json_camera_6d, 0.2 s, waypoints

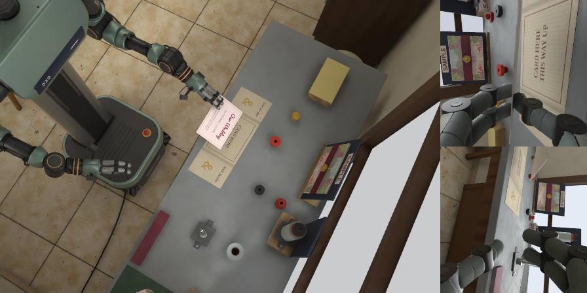R -334 82 1353, 94 8 34, 35 -27 -90, 20, tips 0 -19 145, 12 18 147, -12 18 147. L -9 -157 1413, 71 62 34, -41 -3 91, 0, tips 0 6 144, 12 -7 146, -12 -7 145. Base. Camera 2189, 1 -28 -96
{"right": {"position": [-0.334, 0.082, 1.353], "rotation": [-0.017, -0.959, 0.283, 0.350, -0.271, -0.897], "gripper": 0.020, "thumb": [0.000, -0.019, 0.145], "index": [0.012, 0.018, 0.147], "middle": [-0.012, 0.018, 0.147]}, "left": {"position": [-0.009, -0.157, 1.413], "rotation": [-0.575, 0.784, -0.232, -0.414, -0.034, 0.910], "gripper": 0.000, "thumb": [0.000, 0.006, 0.144], "index": [0.012, -0.007, 0.146], "middle": [-0.012, -0.007, 0.145]}, "base": [0.000, 0.000, 0.000]}

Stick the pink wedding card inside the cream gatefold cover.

{"right": {"position": [-0.334, 0.082, 1.353], "rotation": [-0.017, -0.959, 0.283, 0.351, -0.271, -0.896], "gripper": 0.020, "thumb": [0.000, -0.020, 0.145], "index": [0.012, 0.018, 0.147], "middle": [-0.012, 0.018, 0.147]}, "left": {"position": [0.001, -0.151, 1.418], "rotation": [-0.579, 0.782, -0.231, -0.413, -0.036, 0.910], "gripper": 0.000, "thumb": [0.000, -0.011, 0.134], "index": [0.012, 0.006, 0.140], "middle": [-0.012, 0.007, 0.139]}, "base": [0.000, 0.000, 0.000]}
